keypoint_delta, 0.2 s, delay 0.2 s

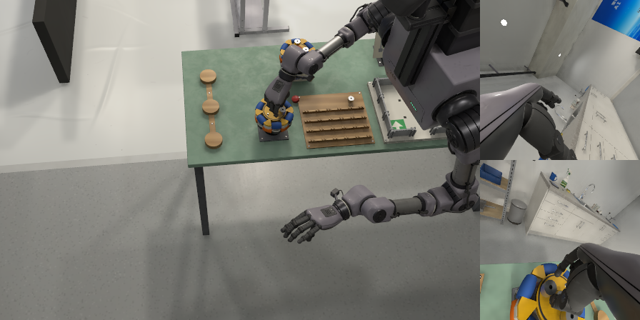R 167 1603 1181, 0 100 0, -59 0 -81, 17, tips 13 25 124, 22 69 126, 5 43 74, -11 40 66, -27 38 60. L 194 1460 606, -59 65 -48, 69 71 12, 96, tips 15 12 123, 26 -105 124, 5 -106 125, -16 -106 122, -40 -102 103. Base. Camera 2556, 1 86 51, 100 -1 0

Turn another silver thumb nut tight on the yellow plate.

R520501482492500489506500509t503502499i500498500m500500500r500500499l500500500 L501500500500501499500501499 B500500500
